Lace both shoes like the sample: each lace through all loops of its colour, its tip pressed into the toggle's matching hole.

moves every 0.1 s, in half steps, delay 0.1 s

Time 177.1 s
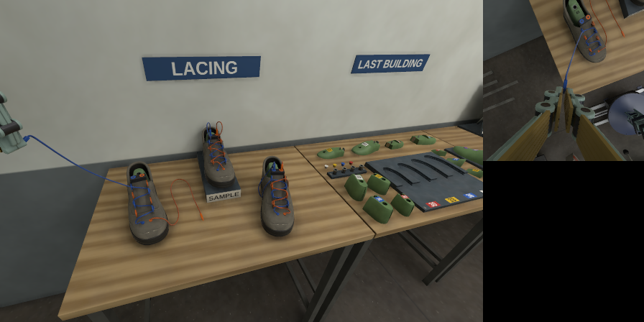C535 R397548332499600501598501482005e485432260

R505558494498474499500
R509598500500468500500
R513624502500460500500
R513640502500456500500
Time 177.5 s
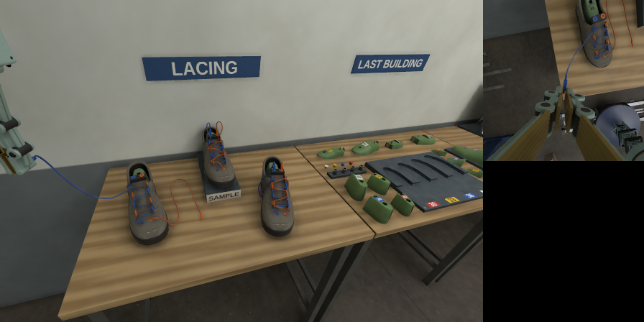C535 R398563331500600500600500502005e483434261

R515646501502454501500
R515650501502452501500
R517648501501452503500
R514648502501454503500
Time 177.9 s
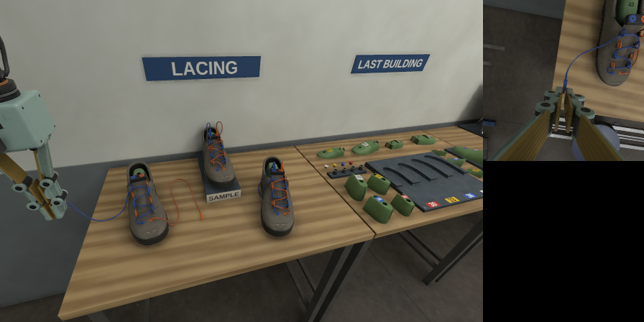C535 R401598332501600499592500540005e474446270

R516644499501454503500
R520628492502460501500
R525604485502470501500
R530576474504482502500
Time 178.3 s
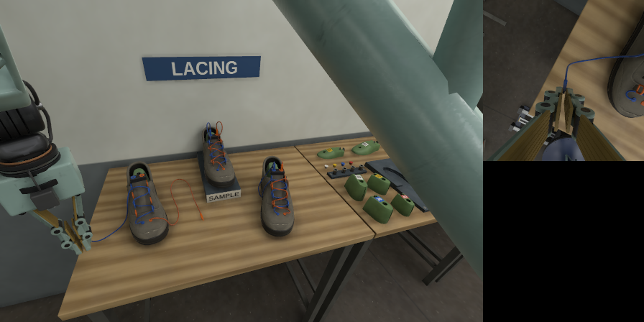C535 R405623331501600499578500563005e469455277

R535556468502488501500
R541540460
R542534458500498500500
R537526460
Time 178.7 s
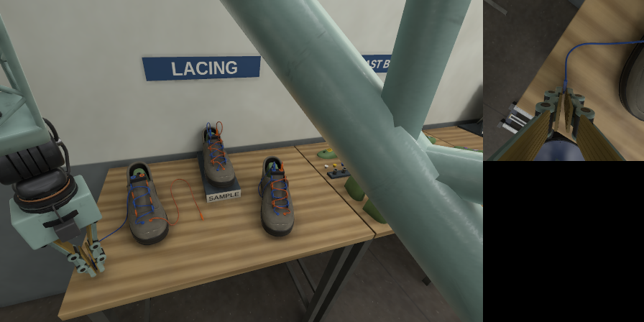C535 R412635324500600501572500569005e467457277

R528518469498500499510
R517510484496500498508
hold
hold
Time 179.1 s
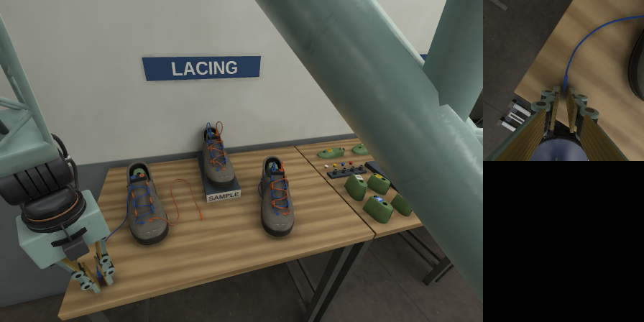C535 R417639318499600501572500569014e468455276

R497498501499500497520
R495488506
R488480512
R477482525
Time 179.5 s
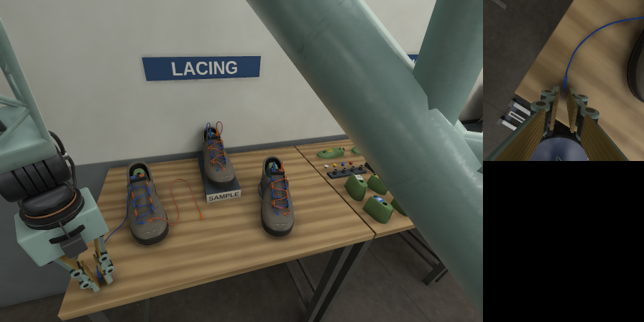C535 R417637319500600500572500569022e468456276

R468492534
R468498534
R477498525
R488500512
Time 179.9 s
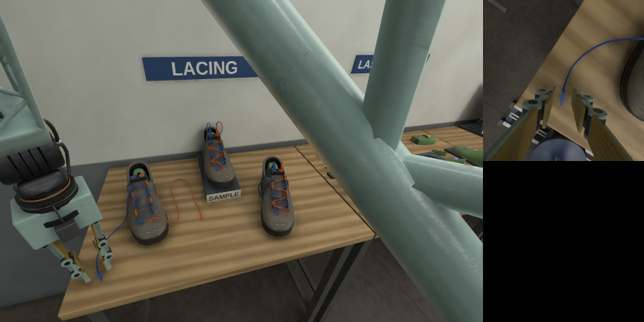C535 R411635325501600499572500569034e467458278

R496502503
hold
hold
R500510500502500501484
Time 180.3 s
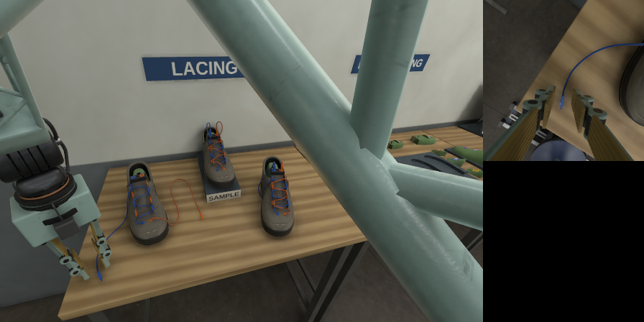C535 R410635326500600500572500569034e466459278

R501518498
R501522498
R500516500500500500473
R500508500
